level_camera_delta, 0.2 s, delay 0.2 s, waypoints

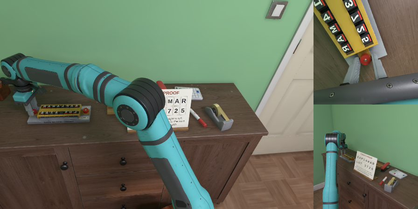R -486 707 737, 0 100 0, -6 0 -100, 28. Camera 745, 6 64 76, 100 -9 0

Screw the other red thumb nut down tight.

R500500500500399500500
